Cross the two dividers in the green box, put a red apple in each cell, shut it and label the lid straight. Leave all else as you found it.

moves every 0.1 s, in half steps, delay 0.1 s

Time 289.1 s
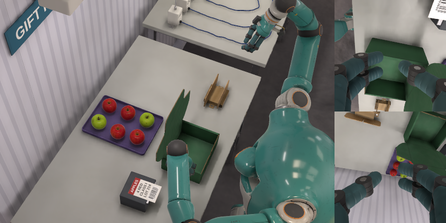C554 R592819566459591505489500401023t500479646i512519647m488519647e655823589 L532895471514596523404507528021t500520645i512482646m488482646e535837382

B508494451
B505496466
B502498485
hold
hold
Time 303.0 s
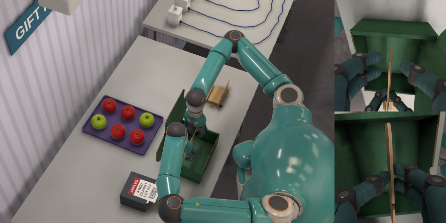C554 R546908519506600498592493461000t500492645i512508647m488508647e581836583 L533901489516596521409507540023t500521645i512480647m488480647e521840403

hold
R500518502496498499500
R497538503495498497500 L500502500
R499558504e496526499 L503516507
R500570502 L505534513
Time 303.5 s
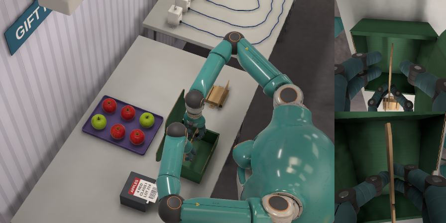C554 R545913519508600495592491462000t500492645i512508647m488508647e581838584 L533901490516596521409507540023t500521645i512480647m488480647e521840403

R500572500 L509558523
R500566500 L513576527
R500550500 L511570525
R500534500 L508560518
R500516500 L504552511
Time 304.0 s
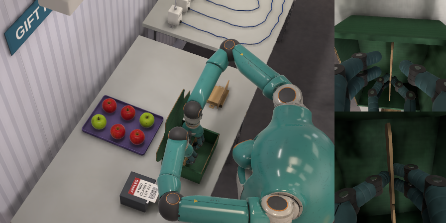C554 R545930519508600495592491462000t500492645i512508647m488508647e579847582 L536918496516596521409507540023t500521645i512480647m488480647e521849409

L505550507
R500500500 L503544507
L503536507
L501520504
hold
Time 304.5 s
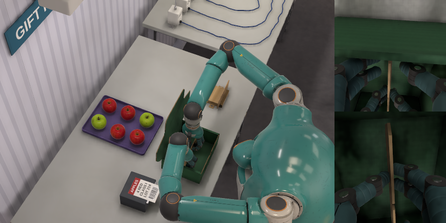C554 R545931519508600495592491462000t500492645i512508647m488508647e579849582 L537929498516596521409507540023t500521645i512480647m488480647e523856412

hold
Lt500496500i500504500m500504500
Rt500510496i500492496m500492496 Li500505500m500505500
Lt500496500
Lt500496500i500505500m500505500
Lt500496500i500505500m500505500
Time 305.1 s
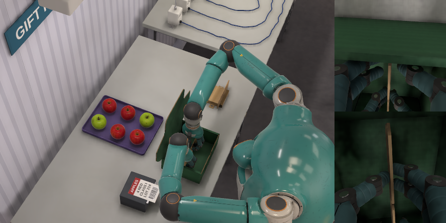C554 R546931519508600495592491462000t500492645i512508646m488508646e579849582 L537930498516596521409507540016t500518645i512484647m488484647e523857413

Lt500496500i500505500m500505500
Lt500496500i500505500m500505500
Lt500496500i500505500m500505500
Lt500496500i500505500m500505500
Lt500496500i500505500m500505500
